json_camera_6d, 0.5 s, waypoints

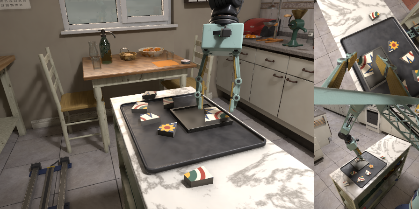R 186 -3 701, -9 100 2, -95 -9 29, 81. Camera 365, -4 -91 -40
{"arm": {"position": [0.186, -0.003, 0.701], "rotation": [-0.290, -0.006, -0.957, -0.953, -0.092, 0.289], "gripper": 0.081}}

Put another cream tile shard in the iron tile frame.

{"arm": {"position": [0.153, -0.003, 0.694], "rotation": [-0.786, 0.069, -0.614, -0.574, -0.449, 0.685], "gripper": 0.060}}
